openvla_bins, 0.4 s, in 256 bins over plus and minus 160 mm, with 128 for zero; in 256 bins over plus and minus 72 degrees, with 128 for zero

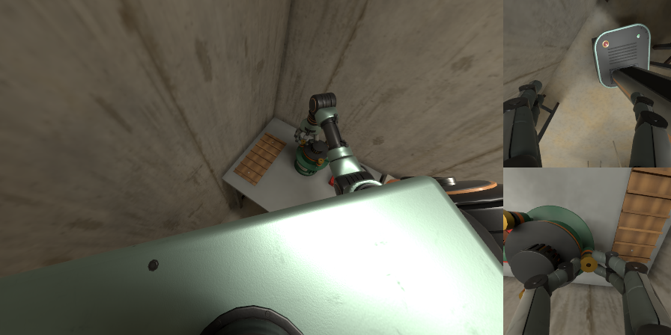R 252 -125 809, 0 44 90, -90 -39 19, 14, tips 0 -16 145, 12 15 146, -12 16 146. L -272 450 685, 0 44 90, 100 4 -2, 126, tips 0 75 146, 12 -74 147, -12 -74 147. Base. Camera 867, 0 -44 -90

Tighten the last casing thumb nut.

127 128 128 128 166 205 0 128 128 128 128 128 128 128 128 128 128 128 128 128 128 128 255 128 128 128 128 128 128 128 128 128 128 128 128
